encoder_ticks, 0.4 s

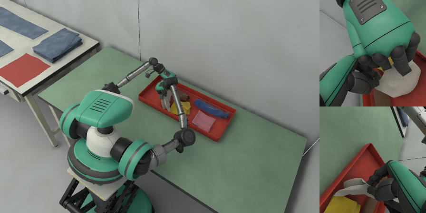R joints 91 22 -52 87 74 -86 -43, 610 -15 124, 35 -15 -93, 0 99 -16, 0, tips 13 38 124, 23 52 125, 7 53 126, -10 43 56, -22 42 51. L joints 96 7 -43 46 85 -81 -62, 692 -16 123, 18 -16 -97, 0 99 -17, 0, tips 17 -38 124, 25 -47 125, 6 -43 123, -10 -43 56, -22 -42 51. Torso joints 126. Base. Camera -328 -590 1274, 55 36 -76, 57 -82 3
3088,2299,1455,3035,2892,1064,1561,0,13,38,124,23,52,125,7,53,126,-10,43,56,-22,42,51,3139,2127,1557,2575,3011,1127,1339,0,17,-38,124,25,-47,125,6,-43,123,-10,-43,56,-22,-42,51,126,0,0,2048

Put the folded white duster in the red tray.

3105,2244,1419,2996,2861,1058,1584,0,21,76,103,19,33,116,4,34,114,-11,44,55,-21,41,52,3099,2170,1588,2602,3037,1117,1314,0,20,-76,103,16,-29,115,4,-30,113,-10,-44,56,-21,-42,51,126,0,0,2048
